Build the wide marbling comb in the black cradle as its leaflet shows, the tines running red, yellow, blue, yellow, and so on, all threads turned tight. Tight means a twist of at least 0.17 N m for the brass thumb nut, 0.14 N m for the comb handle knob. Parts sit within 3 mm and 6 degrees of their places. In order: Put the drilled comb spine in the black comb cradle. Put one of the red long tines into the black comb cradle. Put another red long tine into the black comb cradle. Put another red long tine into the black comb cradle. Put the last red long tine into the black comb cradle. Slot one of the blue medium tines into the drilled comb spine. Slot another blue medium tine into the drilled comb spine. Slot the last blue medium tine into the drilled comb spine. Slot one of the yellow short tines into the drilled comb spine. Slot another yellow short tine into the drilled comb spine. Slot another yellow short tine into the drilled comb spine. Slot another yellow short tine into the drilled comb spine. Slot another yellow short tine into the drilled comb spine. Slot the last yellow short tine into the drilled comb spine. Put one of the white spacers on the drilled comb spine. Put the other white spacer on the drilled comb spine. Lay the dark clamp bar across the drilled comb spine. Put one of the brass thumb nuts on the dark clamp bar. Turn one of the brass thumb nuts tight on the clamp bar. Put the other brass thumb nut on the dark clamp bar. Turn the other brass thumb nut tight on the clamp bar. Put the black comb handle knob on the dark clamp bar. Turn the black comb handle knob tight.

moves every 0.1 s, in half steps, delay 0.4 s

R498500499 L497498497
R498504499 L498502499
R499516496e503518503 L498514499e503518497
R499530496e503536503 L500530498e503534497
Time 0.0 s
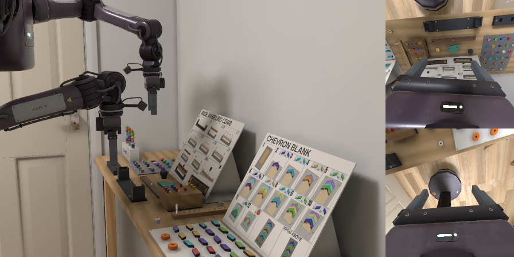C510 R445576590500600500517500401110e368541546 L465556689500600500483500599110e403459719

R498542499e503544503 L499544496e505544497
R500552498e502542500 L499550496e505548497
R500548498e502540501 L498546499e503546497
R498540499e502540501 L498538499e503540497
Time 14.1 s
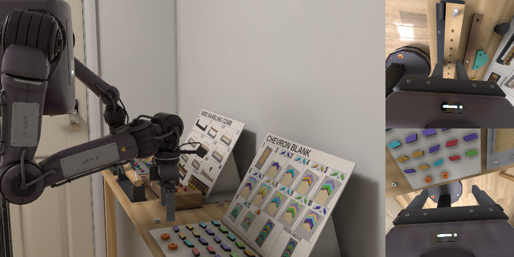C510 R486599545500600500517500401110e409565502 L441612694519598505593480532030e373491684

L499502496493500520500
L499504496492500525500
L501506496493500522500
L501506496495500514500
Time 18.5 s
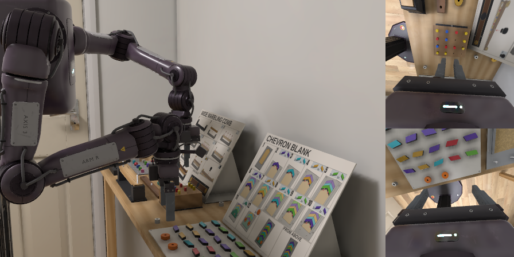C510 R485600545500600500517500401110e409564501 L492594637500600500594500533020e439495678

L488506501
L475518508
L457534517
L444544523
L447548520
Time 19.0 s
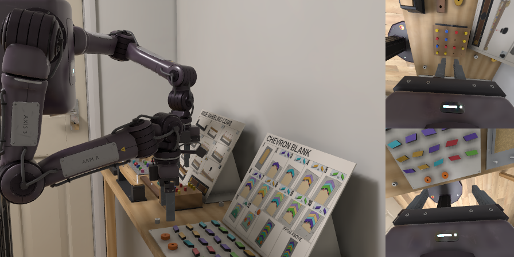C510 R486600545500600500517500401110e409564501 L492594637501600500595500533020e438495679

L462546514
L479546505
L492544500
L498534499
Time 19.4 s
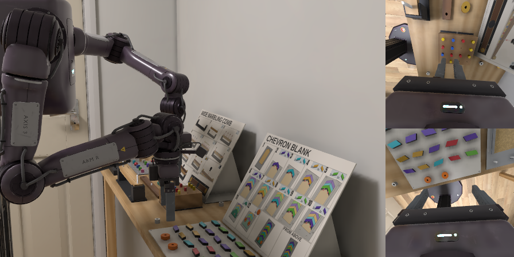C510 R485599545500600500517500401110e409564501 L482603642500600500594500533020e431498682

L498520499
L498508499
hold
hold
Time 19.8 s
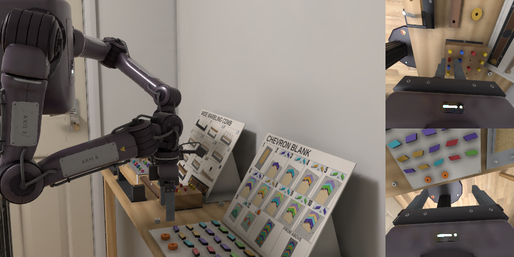C510 R486600545500600500517500401110e409564501 L479612643500600500594500533020e431502682

L499498496500500500481
hold
L500498498
hold
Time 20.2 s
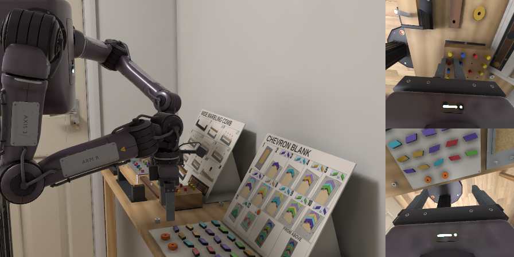C510 R485599545500600500517500401110e409564501 L479614643500600500594500533020e431503681

hold
hold
hold
hold
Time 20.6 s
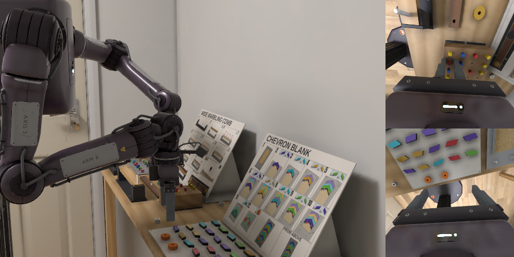C510 R486600545500600500517500401110e409564501 L479615643500600500594500533010e431503681

hold
hold
L501498498
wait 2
L501482498e502488501
L501462498
L501434498
L496414501
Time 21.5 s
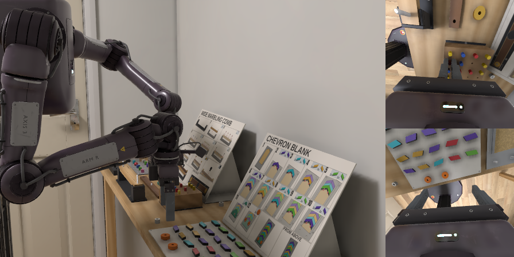C510 R485600545500600500517500401110e409564501 L479614643500600500594500533008e431503681

L475418517
L450438531
L429462547
L419482556
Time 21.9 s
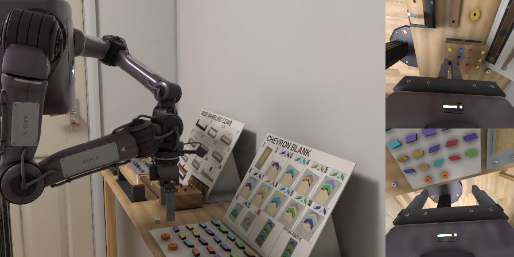C510 R486600545500600500517500401110e409565501 L479601643501600500595499533008e428497684

L419490554
L429494547
L445500535
L460506522
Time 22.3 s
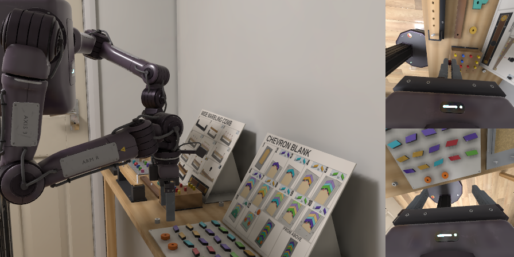C510 R485599545500600500517500401110e409565501 L463592654501600500594499533008e408493689

L477516514
L487526507
L493532504
L496530499
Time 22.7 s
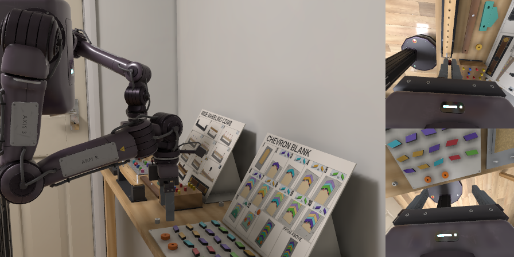C510 R485600545500600500517500401110e409565502 L452593662500600500594500533008e392492689

L500524498
L500518498
L497510497
hold
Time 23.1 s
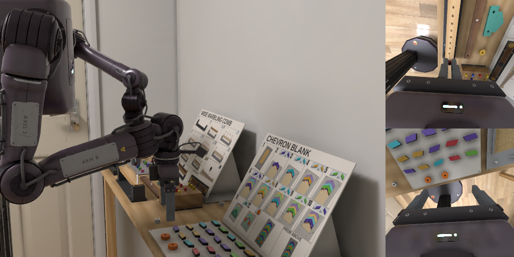C510 R486600545500600500517500401110e409565501 L451600663500600500595500533008e393493689

hold
hold
L500510498
L500522498
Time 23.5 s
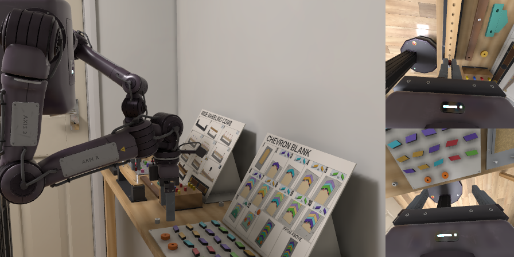C510 R486600545500600500517500401110e409565501 L451602663500600500594500533008e394493689

L500534498
L498538499
L498530499
L498518499500500500512
hold
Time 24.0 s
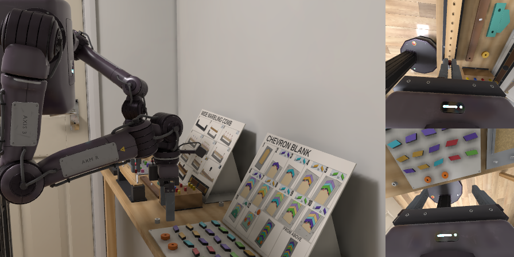C510 R485600545500600500517500401110e409565501 L452606663500600500594500533008e397494689

hold
L500498498
hold
hold
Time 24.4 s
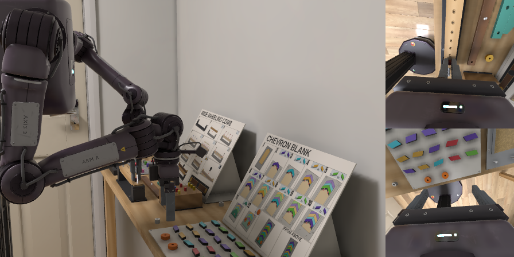C510 R486600545500600500517500401110e409565501 L451612663500600500595500533008e399496689

hold
L497484497
L501470496
L523458492
L548454486
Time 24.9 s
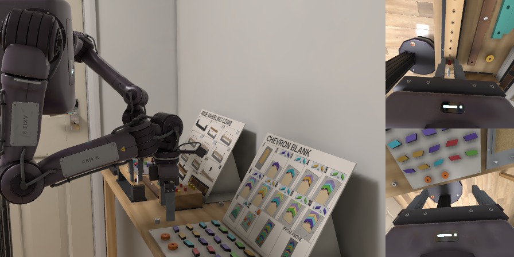C510 R486600545500600500517500401110e409565501 L452612663500600500594500533020e399496689

L574470481e568500499
L589490477e595502492
L595498476e599506485
L591500475e595508478
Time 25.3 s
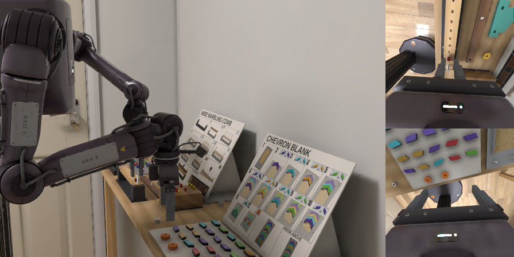C510 R485599545500600500517500401110e409565501 L457604661500600500595500533020e400495689

L583500477e584508474
L573502479e574508473
L554516484
L536528489
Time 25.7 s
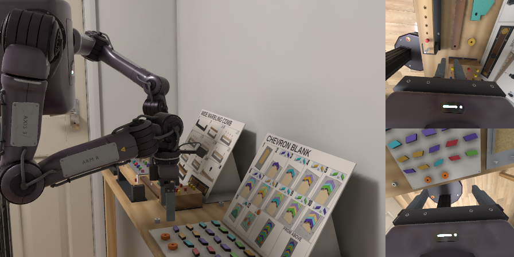C510 R486600545500600500517500401110e409564501 L478603657500600500594501533020e421496686

L517538494
L503542497
L498532499
L500518498
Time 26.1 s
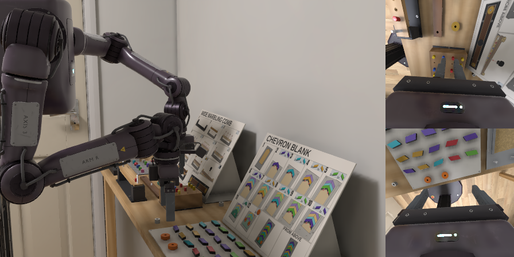C510 R486600545500600500517500401110e409565501 L491607653500600500594500533020e434498681

L500508498
hold
hold
L498498499500500500480
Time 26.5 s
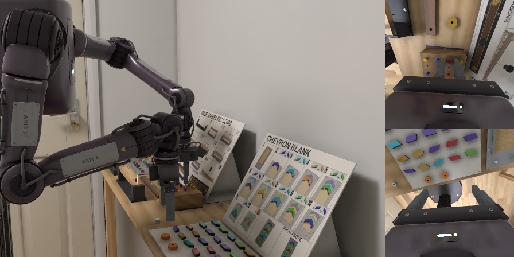C510 R485599545500600500517500401110e409565501 L491614653500600500594500533020e436502679

hold
hold
hold
hold
hold
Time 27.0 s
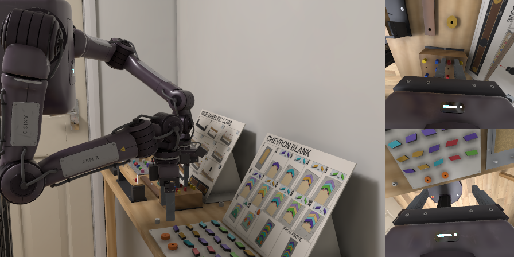C510 R486600545500600500517500401110e409565501 L491615653500600500595500533019e436502679

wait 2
L500482498
L501464498
L501438498
L496418499
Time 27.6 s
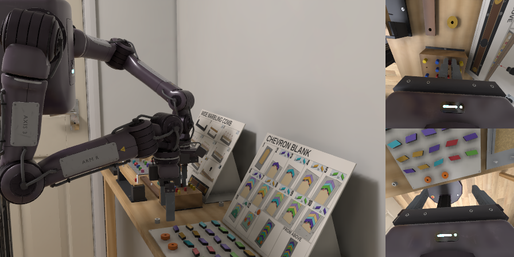C510 R485600545500600500517500401110e409565501 L491615653500600500594501533008e436502679

L478418510
L454434522
L430460534
L414482545
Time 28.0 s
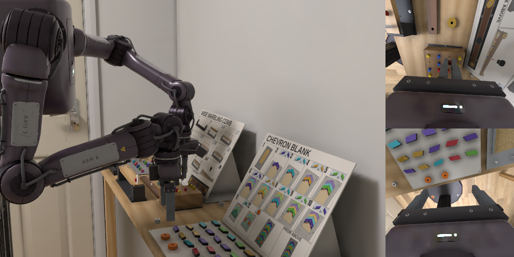C510 R486600545500600500517500401110e409565501 L491602653500600500594500533008e433497681

L411494547
L410494545
L410494544
L414494543
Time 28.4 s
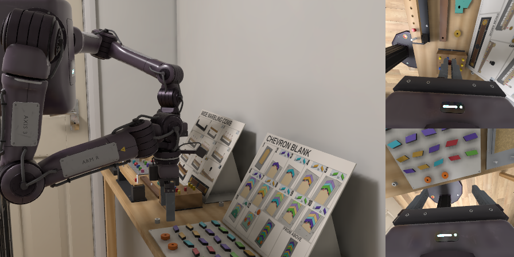C510 R485599545500600500517500401110e409565501 L475593662500600500594500533008e415493688

L425494538
L436496533
L451504525
L467512517e469502491
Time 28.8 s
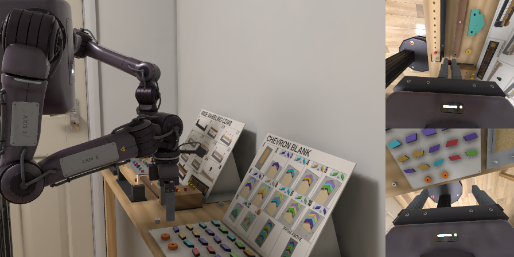C510 R485600545500600500517500401110e409565501 L456592673500600500594500533008e393492689

L480520509e486504495
L489524505e500504500
L494528501
L497530497
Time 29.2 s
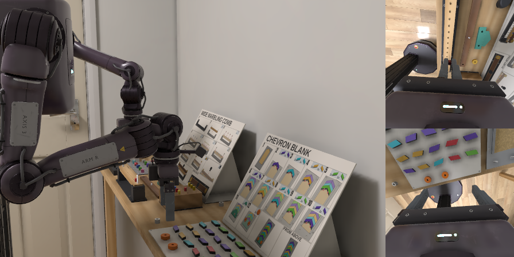C510 R485600545500600500517500401110e409565502 L447593678500600500595500533008e381492687

L499524496
L500518498
L498508499
hold
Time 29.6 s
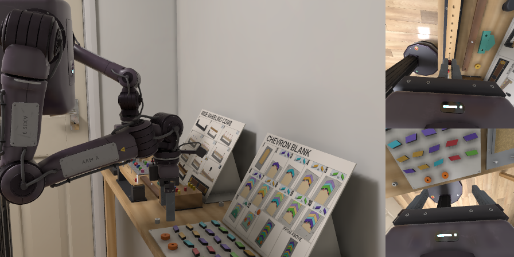C510 R486600545500600500517500401110e409565502 L446600679500600500595501533008e383492687

hold
hold
hold
hold
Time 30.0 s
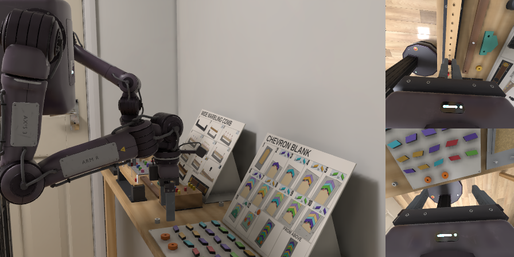C510 R486600545500600500517500401110e409565502 L446602679500600500594500533008e384492688

L500510498
L500524498
L500534498
L498538499
L498530499
L497518497501500498512
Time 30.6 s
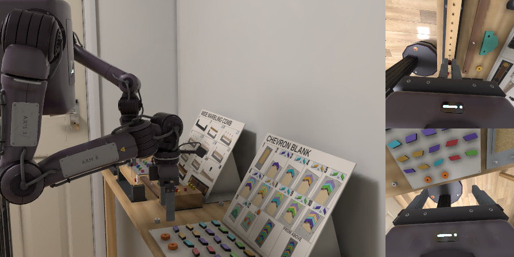C510 R485600545500600500517500401110e409565502 L446604679500600500595500533008e386493688

L500506498
L500500498500500500500
hold
hold
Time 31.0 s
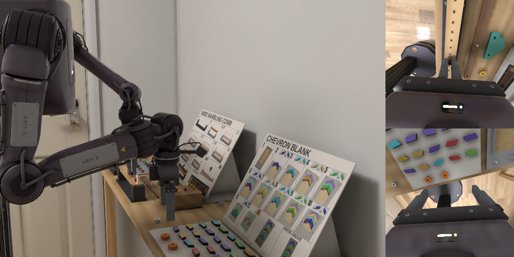C510 R486600545500600500517500401110e409565502 L446612679500600500594500533008e390493689

hold
L497498497
hold
hold
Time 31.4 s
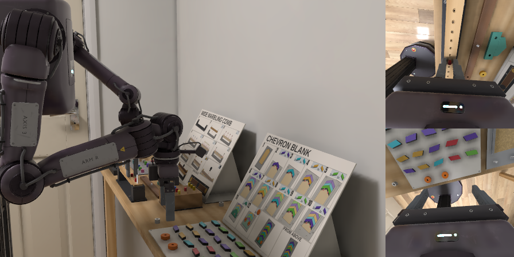C510 R485600545500600500517500401110e409565501 L446612679500600500594500533020e390494689

hold
L500482498
L503466495
L519456479
L541454459
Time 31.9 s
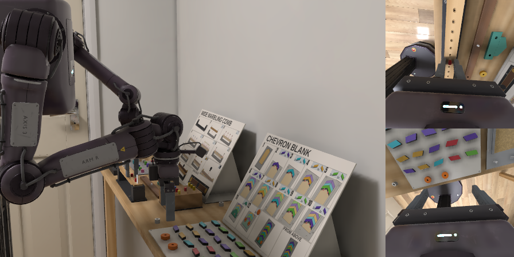C510 R485599545500600500517500401110e409565501 L446612679500600500594500533020e390493689

L561470441
L573490432
L577500429e605504500
L575500429
